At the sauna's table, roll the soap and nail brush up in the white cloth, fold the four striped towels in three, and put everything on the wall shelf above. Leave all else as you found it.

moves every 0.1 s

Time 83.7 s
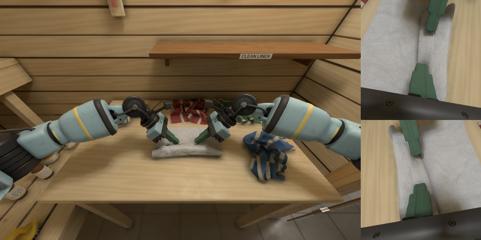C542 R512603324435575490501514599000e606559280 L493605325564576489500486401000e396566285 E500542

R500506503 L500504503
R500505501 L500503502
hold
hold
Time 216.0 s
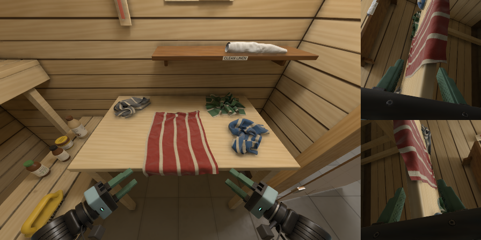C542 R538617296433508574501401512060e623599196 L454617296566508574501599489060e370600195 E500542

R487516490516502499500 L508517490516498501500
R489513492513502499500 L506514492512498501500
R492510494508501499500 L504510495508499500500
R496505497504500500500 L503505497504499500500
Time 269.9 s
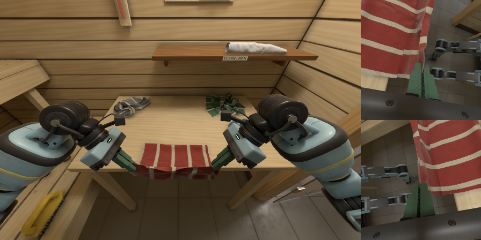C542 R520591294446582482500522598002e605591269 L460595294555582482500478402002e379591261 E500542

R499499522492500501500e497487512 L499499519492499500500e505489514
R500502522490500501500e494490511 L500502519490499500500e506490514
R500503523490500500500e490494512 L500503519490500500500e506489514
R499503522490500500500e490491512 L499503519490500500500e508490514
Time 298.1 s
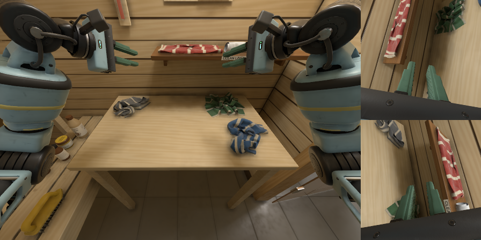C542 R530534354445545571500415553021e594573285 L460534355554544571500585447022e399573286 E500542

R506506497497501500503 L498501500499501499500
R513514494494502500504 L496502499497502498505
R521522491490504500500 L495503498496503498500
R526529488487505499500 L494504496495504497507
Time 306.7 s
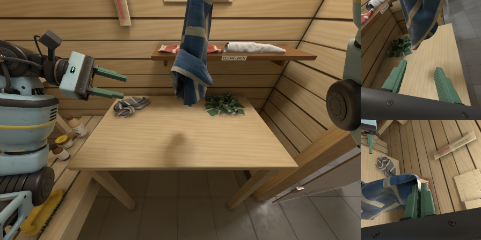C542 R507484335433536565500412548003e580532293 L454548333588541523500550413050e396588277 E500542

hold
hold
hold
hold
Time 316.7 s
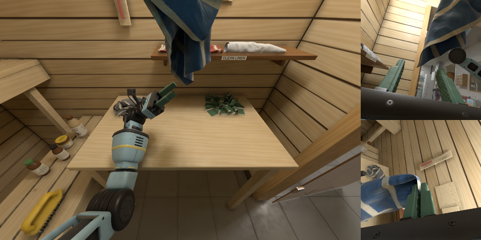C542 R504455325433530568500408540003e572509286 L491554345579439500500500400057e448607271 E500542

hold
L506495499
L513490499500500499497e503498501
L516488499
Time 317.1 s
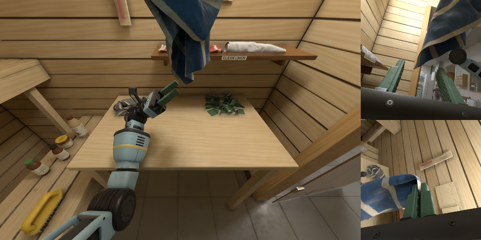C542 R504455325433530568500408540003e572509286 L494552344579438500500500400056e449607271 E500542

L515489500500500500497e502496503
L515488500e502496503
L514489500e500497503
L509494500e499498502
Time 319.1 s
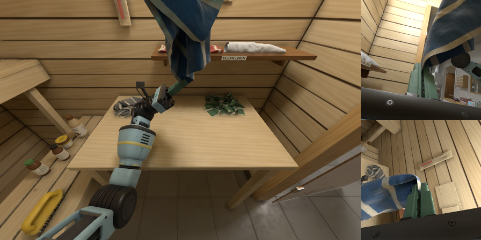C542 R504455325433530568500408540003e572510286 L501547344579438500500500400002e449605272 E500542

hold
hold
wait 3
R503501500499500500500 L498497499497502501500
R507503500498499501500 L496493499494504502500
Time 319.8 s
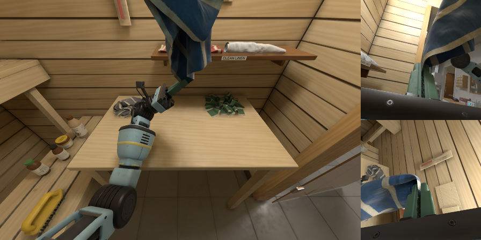C542 R505455325433530568500409541003e572510286 L501546344579439500499498400002e449605272 E500542

R512505501497499501500 L493490499490506504500
R516507502497498501500 L492487498486508505500
R517508502497498501500 L491486497485509505500
R516510502496498501500 L491485497485509505500
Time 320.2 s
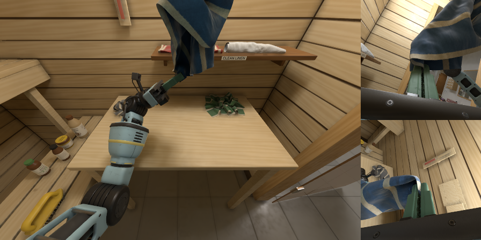C542 R511458326431532565500411545003e576513287 L497541344583444502489480403002e443605274 E500542

R515510501496498501500 L492486498485510505500
R515509501496498501500e507509502 L491486498484510505500
R516510502496499500500e506510502 L491485497484509505500
R515511502496499500500 L492485497485509505500
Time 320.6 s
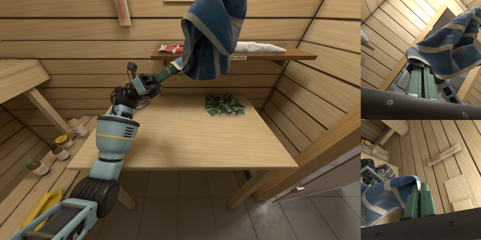C542 R517462327429535561500414550003e580516288 L494535342587451502478457413002e434602277 E500542

R514511501497498501500 L492485497485509505500
R515511502496498501500 L493486497485510506500
R514511502496498501500 L492485496485510505500
R513512502496498501500 L492485496484509505500
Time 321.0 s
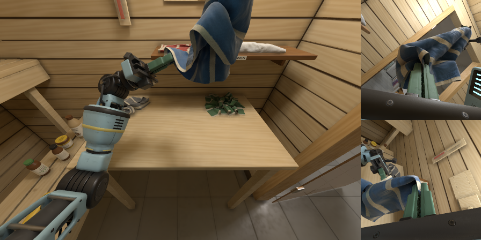C542 R524467327427538557500417555003e584521288 L490528341591459500471437428002e427596281 E500542

R513513501496498502500 L493486497484507505500
R513513501495498502500 L493485497484506505500e487486507
R513513502494497502500 L493485497483505506500
R513514502494497503500 L493484497483504506500
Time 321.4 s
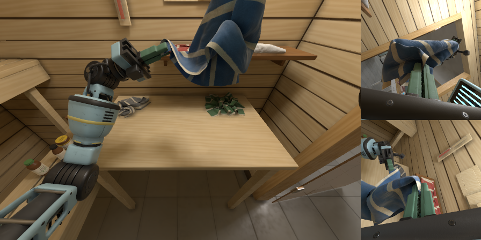C542 R529473328424539552500421561003e587526289 L487522340594466500471419449002e420591284 E500542

R513516502494497503500e512515499 L493484497483504506500
R514516501494497503500e517513496 L493485497482504506500
R515516501493497503500e517513495 L493485497482503506500
R514517501494497503500e511516498 L493484497483503505500
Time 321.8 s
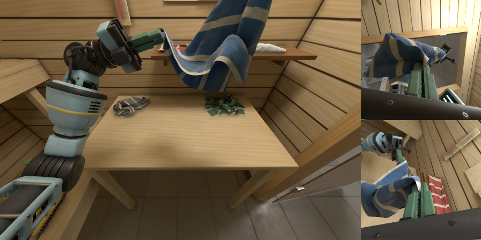C542 R535479329420540545501427568003e594532288 L484515338597475503477406473002e412583286 E500542

R513518502494497503500e508517500 L493484497483503505500
R512518502494496503500 L493485497482504506500
R511517501494497503500 L494484496482504506500
R510518502493497503500 L494485497483503506500
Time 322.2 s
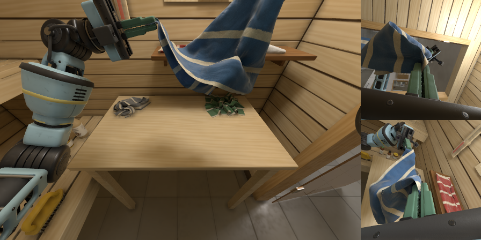C542 R541488329416540537501433574003e597540287 L482509337599484503484401500002e406574288 E500542

R508518501494497503500 L495485496483503506500
R507518502494497503500 L495485496483504506500
R505517502494497503500 L496486497483504506500
R503516502493497503500 L496486497482503505500
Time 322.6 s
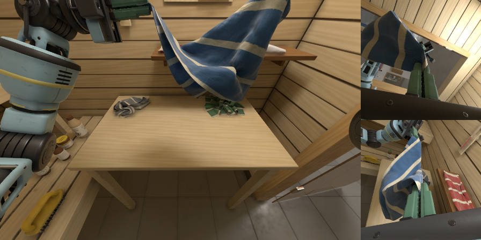C542 R544495330413539530501440580003e599546287 L479502336600494501494403525002e403563290 E500542

R502516501494497503500 L496486497482501505500
R501516501494498504500 L496486498482498504500
R500516502494498504500 L497486498483497504500
R500516502494498505500 L497487498483497504500e496483500
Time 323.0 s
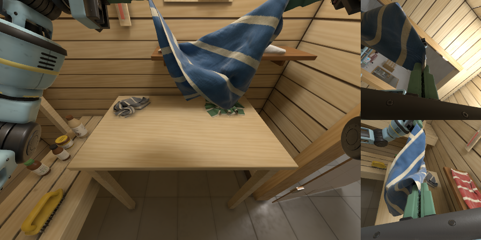C542 R544502331410536523501448585003e600553287 L478496335600501503499413550002e399555290 E500542

R500515501494498505500 L497487498482497504500
R500515501493498504500 L497488499482497504500
R499515501494497504500 L497487499482497504500
R500516502494497505500 L497488498482497504500
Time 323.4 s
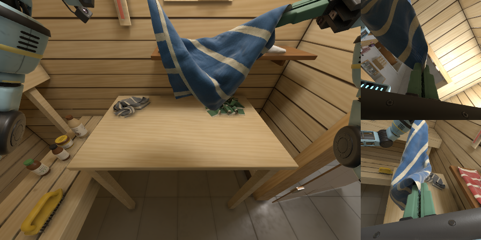C542 R544509331407532517501456590003e599559286 L477490334599508506501430571002e398546289 E500542

R500515502494498505500 L498488498482497504500
R500515502494498504500 L498488498482498505500
R500515501494498504500 L498488498482498505500
R500516502493498505500 L498488498482497504500
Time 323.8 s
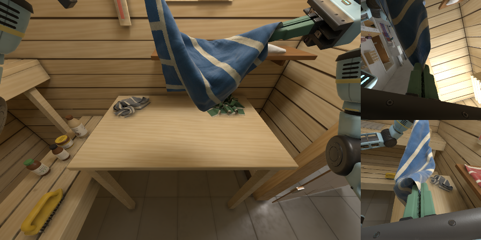C542 R544515332404526511501464593003e599566285 L476485333598517507502451587002e398536288 E500542

R500515502493498505500 L499489498482497504500
R500514502494498504500 L499489498483497504500
R500512501496498503500 L499491499486498503500
R500509501497499502500 L500493499490498502500
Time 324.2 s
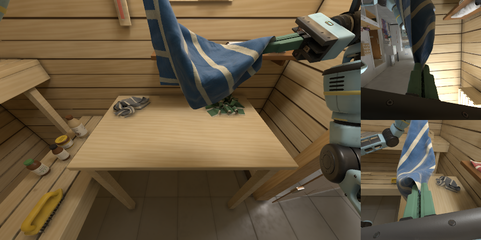C542 R544521333402521506500473596003e599572283 L475481333597524506500474597002e400528287 E500542

R500504500498499501500
Re496503501
L499500500500500500500
hold
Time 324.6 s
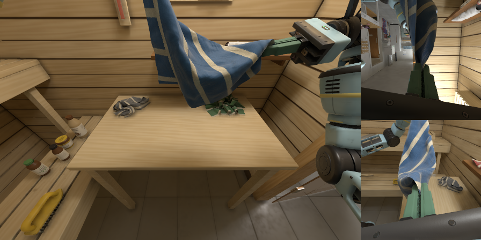C542 R544522333402520505500474597003e597573283 L475480333597525506500478598002e400527287 E500542

R500500500
R500500500500500500536
hold
hold
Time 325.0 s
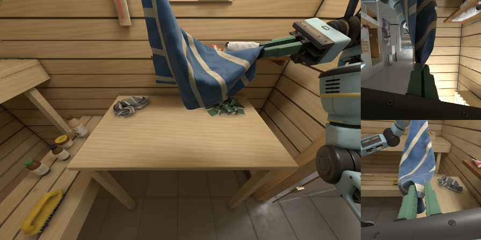C542 R544522333402520505500474597021e597573283 L475480333597525506500478598002e400526287 E500542

hold
L500500500499500500500
hold
hold
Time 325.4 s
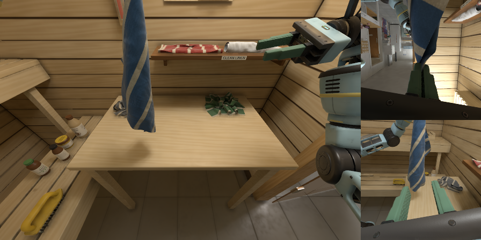C542 R544522333402520505500474597039e597573283 L475480333597525506500479598002e400526287 E500542

hold
R504503500498500503504
R508507501496500505511
R510511501494499507500
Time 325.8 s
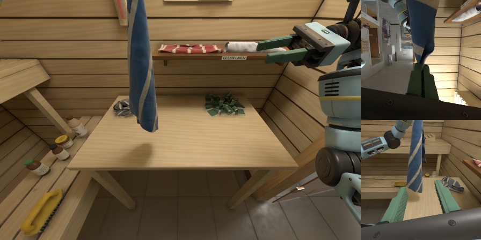C542 R545523333402518505500476597049e598575282 L475480333597525506500479598002e400526287 E500542

R508512501493498509500
R503514500494498510500
R498514500495499509503
R493514500496499509500
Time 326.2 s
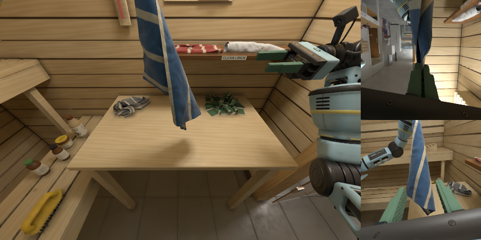C542 R547529333400504502501486599053e597584279 L475480333597525506500479598002e400526287 E500542

R490514500496499509500
R485514501496499509500
R481514500496499508500
R481512500496499507500
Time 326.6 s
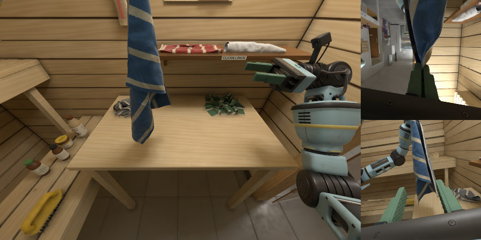C542 R541535333400490500501492600053e591593276 L475480333597525506500479598002e400526287 E500542

R484508500497499505503
R490504500
hold
hold
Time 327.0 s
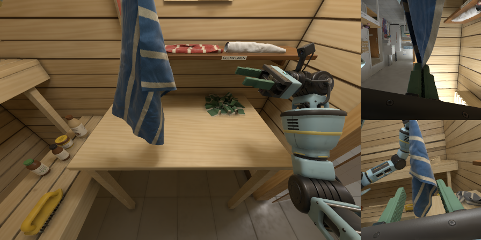C542 R536537333401486500500495600056e588597275 L475480333597525506500479598002e400526287 E500542

hold
hold
hold
hold
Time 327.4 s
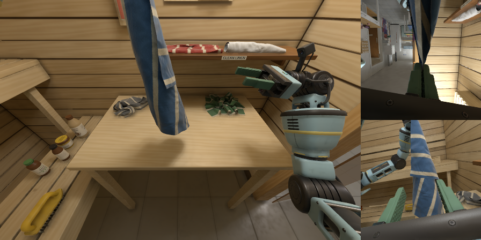C542 R536537333401486500500495600056e588597275 L475480333597525506500479598002e400526287 E500542

hold
hold
hold
hold
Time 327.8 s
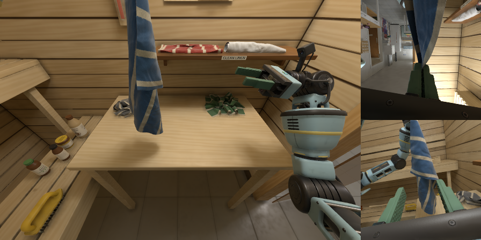C542 R536537333401486500500495600056e588596275 L475480333597525506500479598002e400526287 E500542

hold
hold
hold
hold
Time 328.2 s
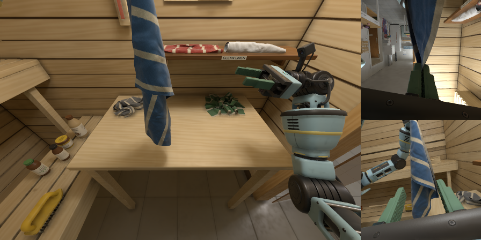C542 R536537333401486500500495600056e588596275 L475480333597525506500479598002e400526287 E500542

hold
hold
hold
hold
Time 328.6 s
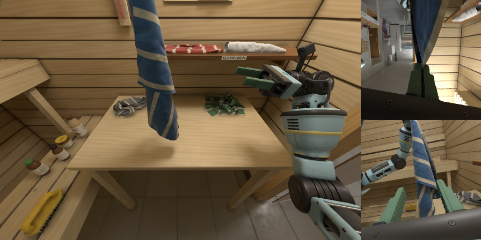C542 R536537333401486500500495600056e588596275 L475480333597525506500479598002e400526287 E500542

hold
hold
hold
hold
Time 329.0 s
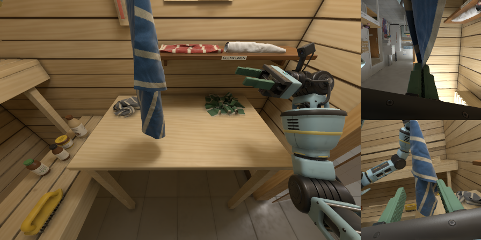C542 R536537333401486500500495600056e588596275 L475480333597525506500479598002e400526287 E500542

hold
hold
hold
hold
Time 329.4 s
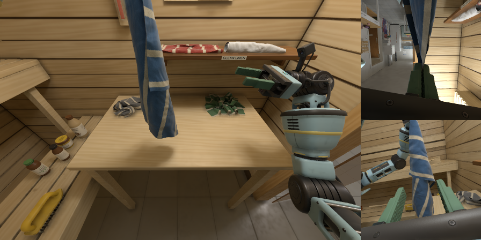C542 R536537333401486500500495600056e588596275 L475480333597525506500479598002e400526287 E500542

hold
hold
hold
hold
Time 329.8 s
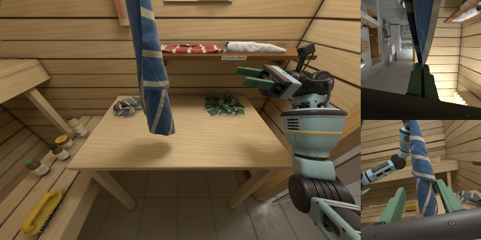C542 R536537333401486500500495600056e588596275 L475480333597525506500479598002e400526287 E500542

hold
hold
hold
hold
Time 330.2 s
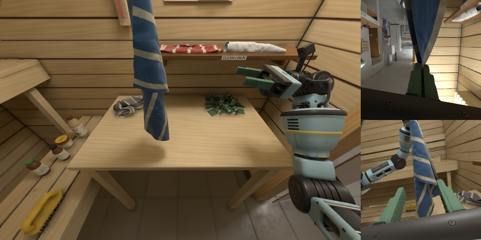C542 R536537333401486500500495600056e588596275 L475480333597525506500479598002e400526287 E500542

hold
hold
hold
hold
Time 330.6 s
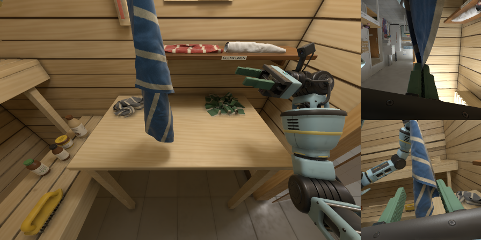C542 R536537333401486500500495600056e588596275 L475480333597525506500479598002e400526287 E500542

hold
hold
hold
hold
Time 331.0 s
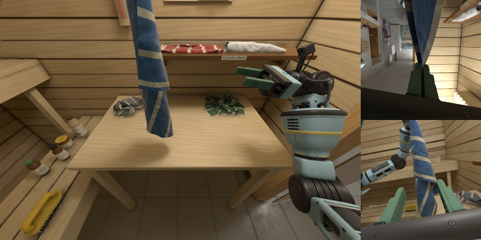C542 R536537333401486500500495600056e588596275 L475480333597525506500479598002e400526287 E500542

hold
hold
hold
hold
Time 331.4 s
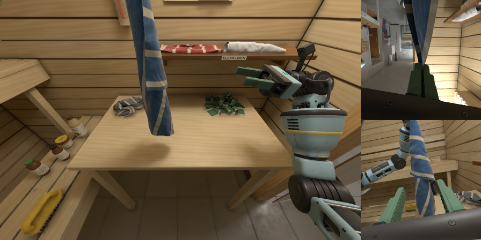C542 R536537333401486500500495600056e588596275 L475480333597525506500479598002e400526287 E500542

hold
hold
hold
hold
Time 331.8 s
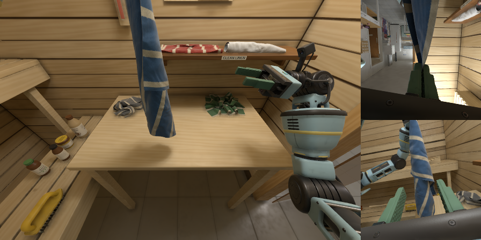C542 R536537333401486500500495600056e588596275 L475480333597525506500479598002e400526287 E500542

hold
hold
hold
hold
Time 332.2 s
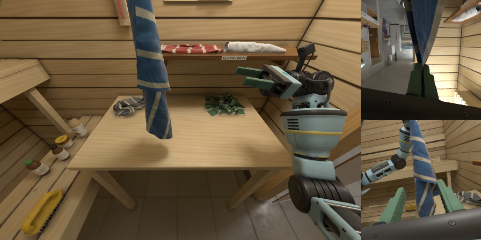C542 R536537333401486500500495600056e588596275 L475480333597525506500479598002e400526287 E500542

hold
hold
hold
hold
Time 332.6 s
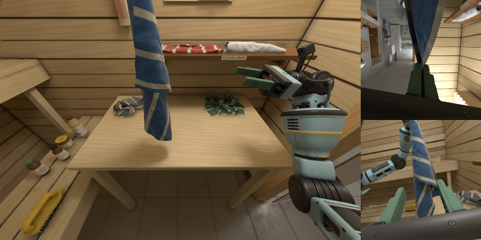C542 R536537333401486500500495600056e588596275 L475480333597525506500479598002e400526287 E500542

hold
hold
hold
hold
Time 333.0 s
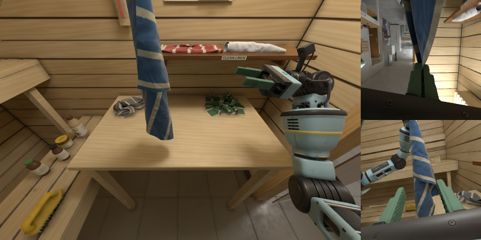C542 R536537333401486500500495600056e588596275 L475480333597525506500479598002e400526287 E500542

hold
hold
hold
hold
